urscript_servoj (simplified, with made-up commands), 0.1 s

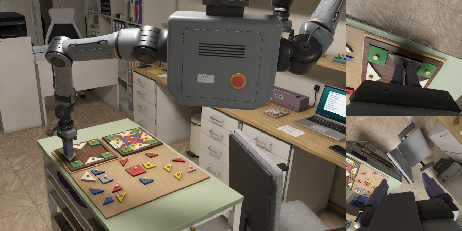R joints 140 29 -129 98 -75 40 149, 496 -219 531, 0 0 -100, 0 -100 0, 94. L joints 41 84 -95 73 -36 9 48, 242 674 51, 0 0 -100, 59 81 0, 11. Torso joints 708. Base. Camera -1138 -34 866, 91 15 -39, 17 -99 2
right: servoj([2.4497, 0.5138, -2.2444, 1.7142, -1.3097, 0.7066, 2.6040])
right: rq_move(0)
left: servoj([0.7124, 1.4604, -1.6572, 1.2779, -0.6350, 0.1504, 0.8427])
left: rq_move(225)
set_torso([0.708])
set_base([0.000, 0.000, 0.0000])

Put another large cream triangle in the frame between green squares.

left: servoj([0.7046, 1.4521, -1.6602, 1.2679, -0.6244, 0.1536, 0.8446])
left: rq_move(254)
